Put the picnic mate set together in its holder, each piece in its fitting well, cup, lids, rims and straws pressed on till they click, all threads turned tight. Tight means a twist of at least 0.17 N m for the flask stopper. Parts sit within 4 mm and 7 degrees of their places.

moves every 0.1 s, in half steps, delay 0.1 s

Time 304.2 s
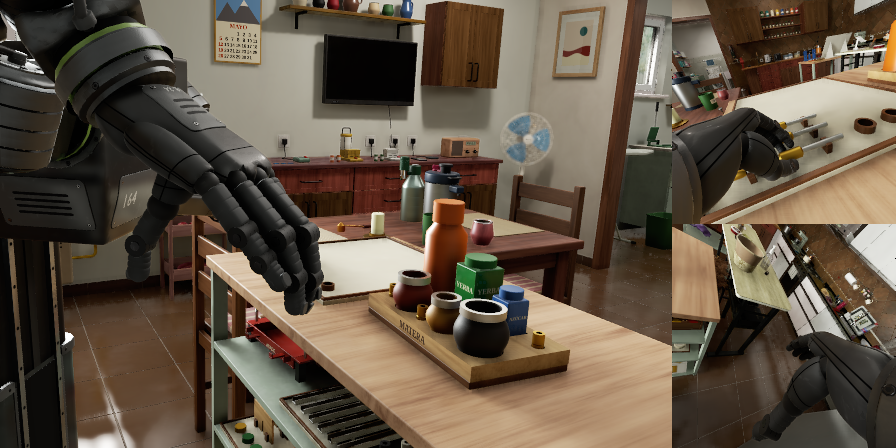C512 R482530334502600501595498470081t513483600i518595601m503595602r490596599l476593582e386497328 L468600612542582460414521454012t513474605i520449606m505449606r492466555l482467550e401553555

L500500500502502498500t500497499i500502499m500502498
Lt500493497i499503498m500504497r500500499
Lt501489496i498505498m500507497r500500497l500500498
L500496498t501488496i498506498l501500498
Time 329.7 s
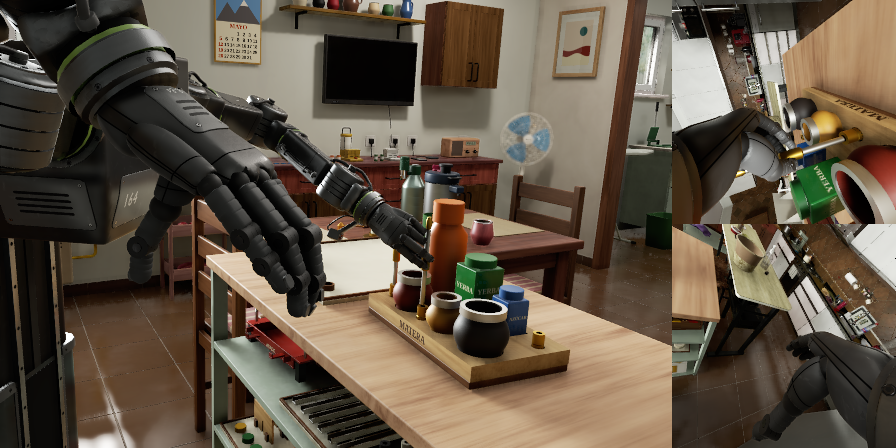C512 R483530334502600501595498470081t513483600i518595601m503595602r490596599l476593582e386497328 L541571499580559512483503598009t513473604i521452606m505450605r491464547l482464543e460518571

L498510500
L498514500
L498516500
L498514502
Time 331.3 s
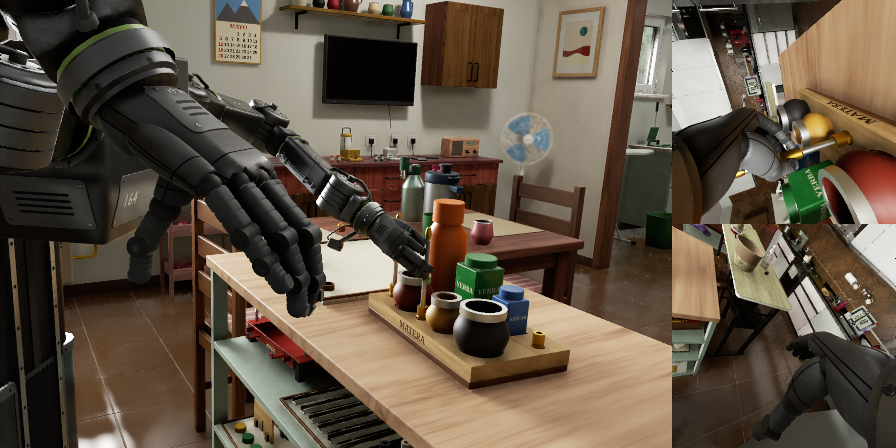C512 R483530334502600501595498470081t513483600i518595601m503595602r490596599l476593582e386497328 L541575499580559512483503598009t513473604i521452606m505451605r491464547l482464543e461520571

L498502500
Lt503479492i497511495m500509496l500501501
L498506502t505468484i496517492m500515492r500500501
L498506502t506464480i496519490m499517490
L498508502m498517490r500499500
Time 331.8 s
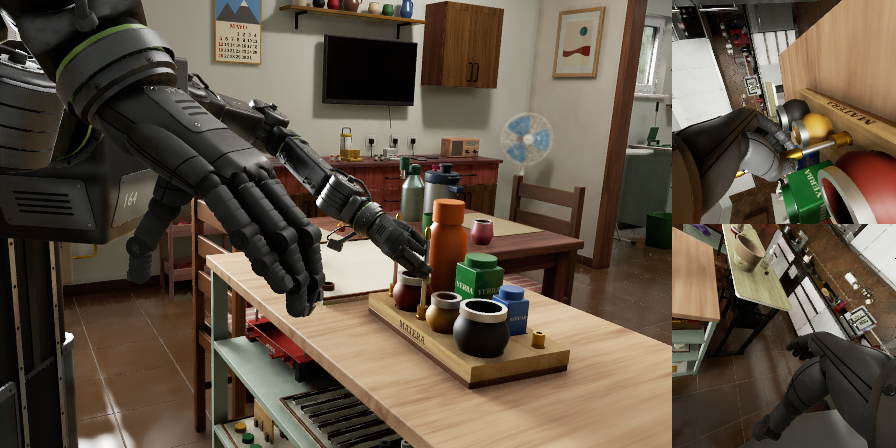C512 R482530334502600501595498470081t513483600i518595601m503595602r490596599l476593582e386497328 L541575499580559512483503598008t513473604i519453605m507451605r491465548l481465544e461520571

L500508502i497519491m496518490r500499499l500500499
L502510502t507464480
L502510502
L502512502
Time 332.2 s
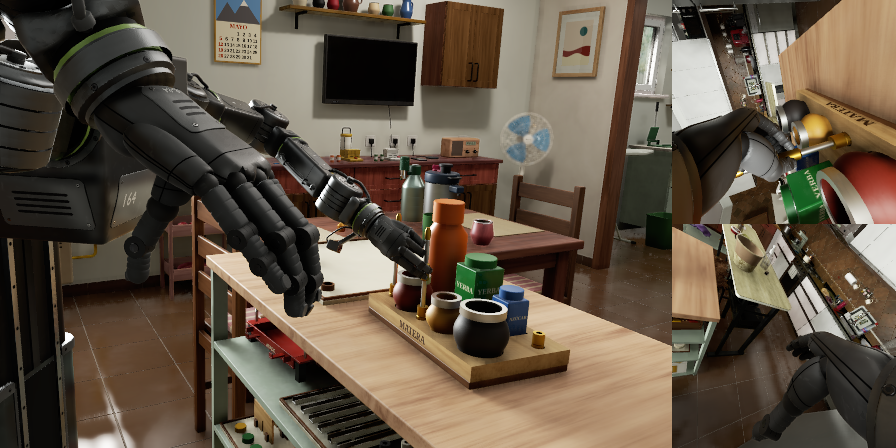C512 R482530334502600501595498470081t513483600i518595601m503595602r490596599l476593582e386497328 L541576499580559512483503598007t511472604i518453605m504451605r491464547l481465543e461520571

L500512502m500517491
L500514502
L502514504
L502514504
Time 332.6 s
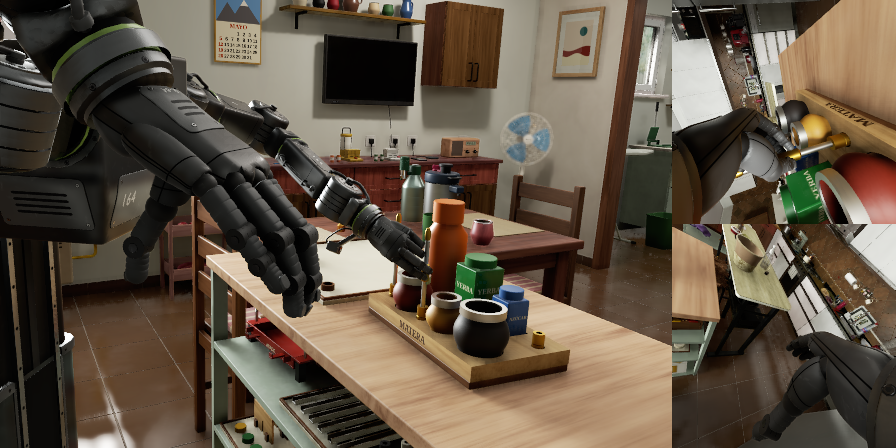C512 R482530334502600501595498470081t513483600i518595601m503595602r490596599l476593582e386496328 L541576498580558512483503598007t510472604i518453605m504451605r491464547l481465543e461521571

hold
hold
hold
L502502504t508472487i499515493m501513493
L502492504t503490497i500505498m500505498
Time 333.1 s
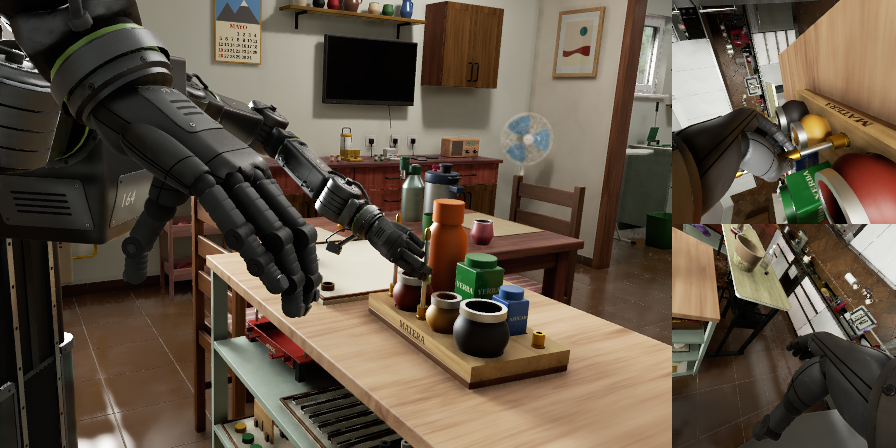C512 R482530334502600501595498470081t513483600i518595601m503595602r490596599l476593582e386497328 L541576499580558512483503598007t510472604i518453605m504451605r491464547l481465543e461521571

L502490504t500501500i499499500m499500500
Li499499500m498499500
Lt499501500i499498500m499498500
L498492500502502500500t499501500i499498500m500497500
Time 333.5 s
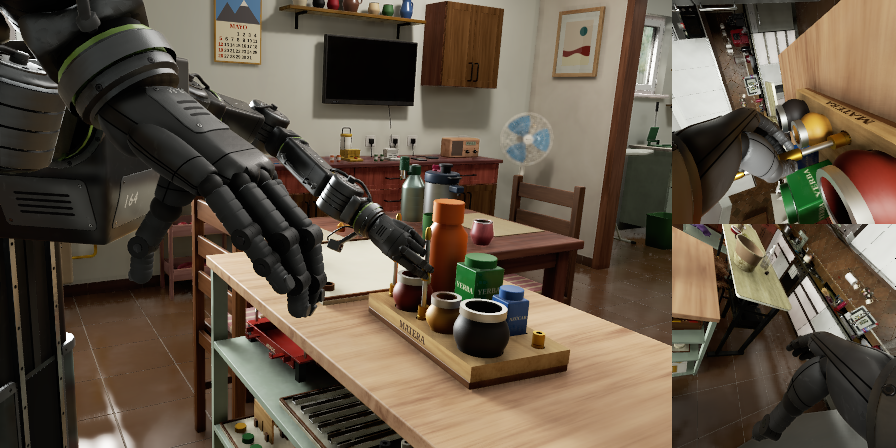C512 R483530334502600501595499470081t513483600i518595601m503595602r490596599l476593582e386497328 L541576499580559512483503598012t511475604i518451605m503450605r491464547l481465543e461520571

L496476500t500504500i500493500m500494500r500501501l500500501
L498454500t501510500i500488500m501489500r500500503l501502502
L500420500500500500500i501488500m501489500r500502505l501501504
L500392500i501492500r500501503
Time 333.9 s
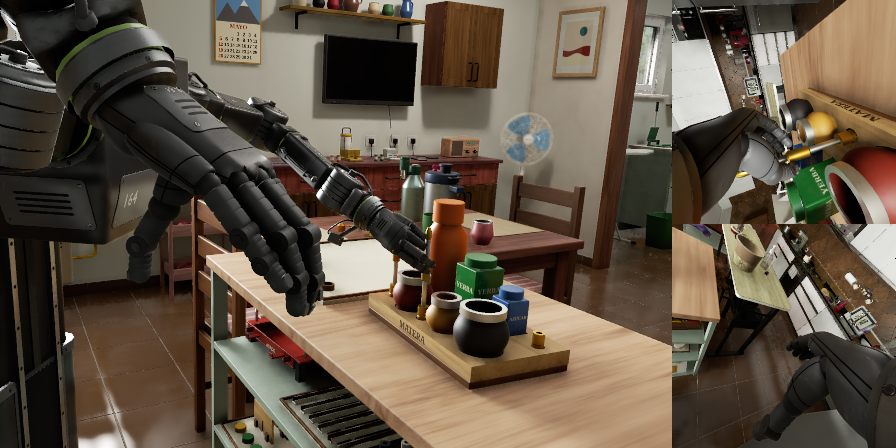C512 R482530334502600501595498470081t513483600i518595601m503595602r490596599l476593582e386497328 L541572499580559512484502599026t511481604i518442605m504442605r491464549l481466544e461519571

L498368502t501503500i501496500m501497500r500502504l500500502
L495358508500498502500t501501500i501499500m501499500l500500501
L484374527497488510500r500501503l500500501
L474402548495478518500l500500501
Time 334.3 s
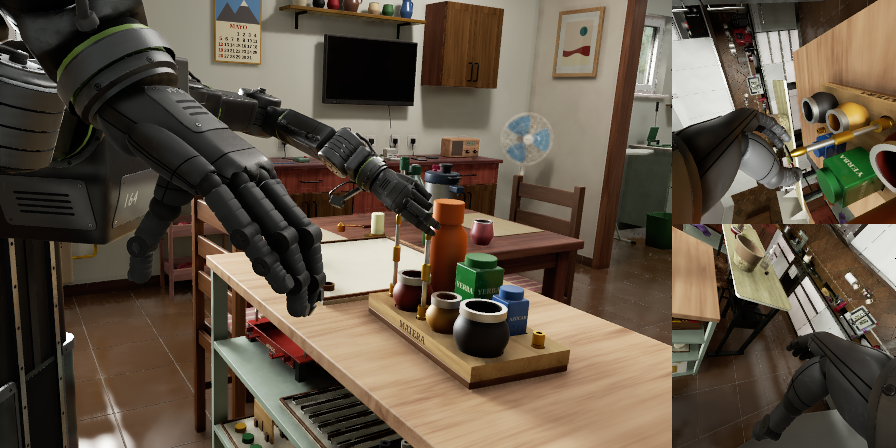C512 R482530334502600501595498470081t513483600i518595601m503595602r490596599l476593582e386497328 L541553500579559513482502598036t512485604i519437605m505437605r492466553l482467547e458513573

L464440569492468525500r500500502l500500501
L459470581492464529500l500500501
L457494587489460531500l501500501
L457506591487460531500l501500501
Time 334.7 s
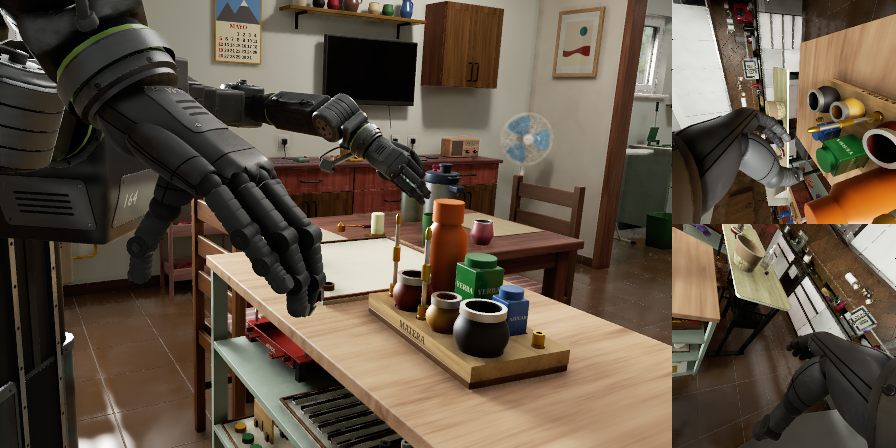C512 R482530334502600501595498470081t513483600i518595601m503595602r490596599l476593582e386497328 L536543511567571523465502594036t513485604i519437605m505436605r492467555l482467548e447509576

L456514593485458531500
L456518593483458531500l500500501
L456520593484458529500e433498507
L456522593482458529500e436502503
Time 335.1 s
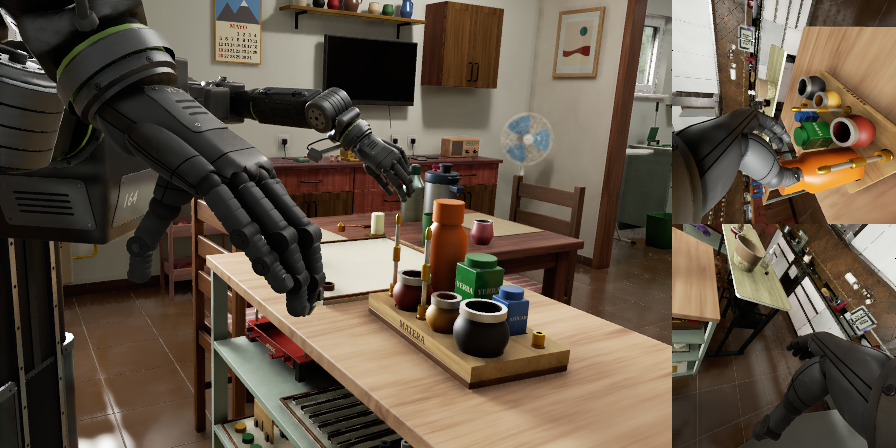C512 R482530334502600501595498470081t513483600i518595601m503595602r490596599l476593582e386497328 L530546524551581529447502585036t513485604i519437605m505436605r492467556l482467549e439508577

L458524593480458526500
L458524593478458526500
L458526595476458524500
L458526595476458524500
